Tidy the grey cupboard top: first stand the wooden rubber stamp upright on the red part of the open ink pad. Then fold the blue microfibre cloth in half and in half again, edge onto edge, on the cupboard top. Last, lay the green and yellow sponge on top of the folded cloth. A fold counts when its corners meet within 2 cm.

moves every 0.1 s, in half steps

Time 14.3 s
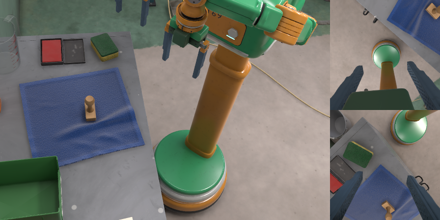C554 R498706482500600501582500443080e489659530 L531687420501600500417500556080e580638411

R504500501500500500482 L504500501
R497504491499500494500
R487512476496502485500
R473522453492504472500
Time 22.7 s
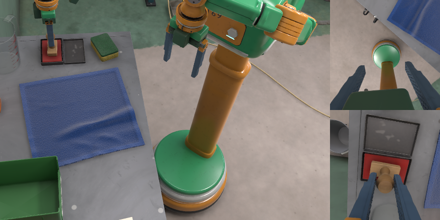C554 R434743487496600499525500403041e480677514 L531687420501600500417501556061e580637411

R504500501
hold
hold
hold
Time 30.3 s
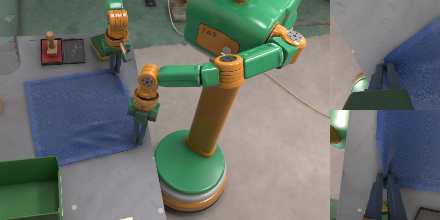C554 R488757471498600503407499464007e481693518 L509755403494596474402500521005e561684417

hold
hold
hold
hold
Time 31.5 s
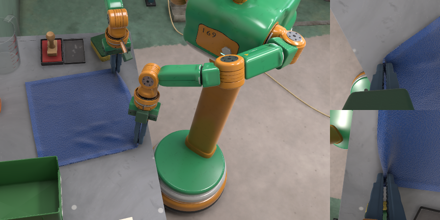C554 R489754471500600504407501464004e481693518 L510753403495597475402499519004e562683416

R536444499506500489500 L535444507508488501500
R550432504506500485500 L549430511512486502500
R562434503509498481500 L561432513516482502500
R568444504512498477500 L571442513518478501500
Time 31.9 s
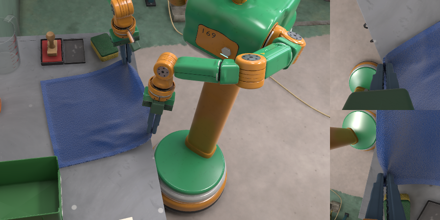C554 R499741471510599510408513464004e480692514 L520740405494598483400496508004e571673408

R572458503512498474500 L573458509518476501500
R570468505512498474500 L574468507518476499500
R560476505512500477500 L564476508516480498500
R546482503509500483500 L546484505512484500500
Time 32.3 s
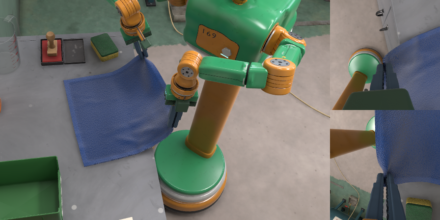C554 R511735472525595518411530465004e478694507 L533734407495600494400495493004e584667401

R526492502 L526492504
R510498502
R504500503
hold
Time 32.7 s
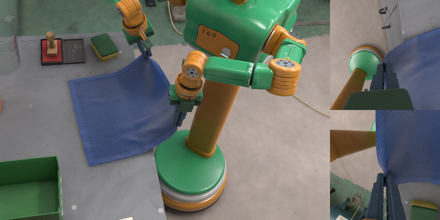C554 R513734472528594519412533465004e478694505 L535733407495600495401495490004e587667400

hold
hold
R494490499495502503500 L498490500503494505500
R484482498491502507500 L492480499509488507500
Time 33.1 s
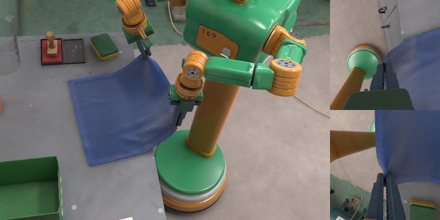C554 R512733472526595516411531466004e478693506 L534732407494600497401493487004e587666400

R474472498488504512500 L486470498514484512500
R468466497485504516500 L480466497516480517500
R461468492485504516500 L473468494515478519500
R455474489486504514500 L465474491513478520500
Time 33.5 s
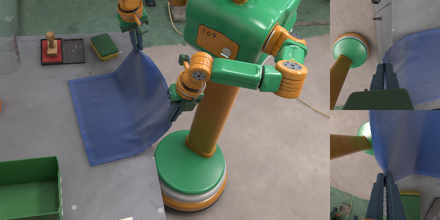C554 R504727470517598505408518466004e478690510 L529725406482598506405485472003e590667399

R446486486488504512500 L453486487511478520500
R438496482490504511500 L444494483509476522500
R435506478495502509500 L436506480505476523500
R431516475495502507500 L431516475502476525500
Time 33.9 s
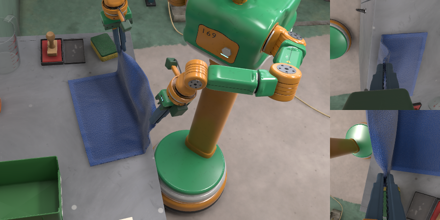C554 R490726466512599499406511467004e479689512 L516725402467594508414473456003e588669399

R429530475497502508500 L427528473500478524500
R431538475497502508500 L429534475500478524500
R444538479497500508500 L444534481499484520500
R464530486e500504502 L463528488498490514500
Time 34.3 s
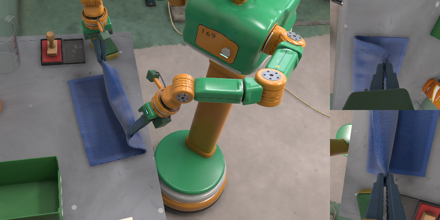C554 R477734461509600497406508467004e479692510 L502732397453588503425463445003e582675399

R484516496 L484516496
R498504500
hold
hold
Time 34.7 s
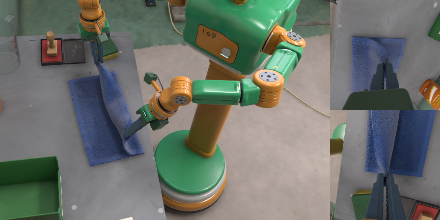C554 R475735461508600497406507467004e479691510 L501733397452588502427461445003e581677400

L502500500
hold
L502500502500498502500
hold
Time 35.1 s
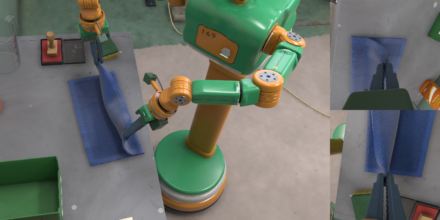C554 R475735461508600497406507467004e479692510 L501733397451587502427460444003e581677400

R506498501498500502500
hold
hold
hold
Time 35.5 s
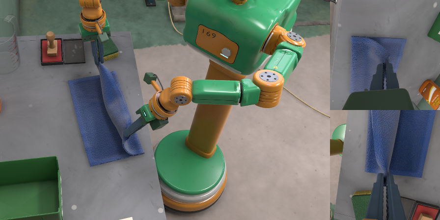C554 R476735461508600496406506467004e479691511 L501733397451587502427460444003e581677399

L504500501
R494508499 L496508497500498502500e491500505
R481522495500502502500 L483520493499494506500
R467536489 L467534489498490512500
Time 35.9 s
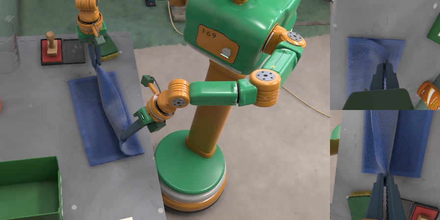C554 R473738460508600496406506467004e479692510 L498736396449586500430459442003e579677400

R460546484497500504500 L460544486498488514500
R458548483497500506500 L458548485498488514500
R462544486 L464544486498490512500
R469538489497502506500 L471538490498492510500
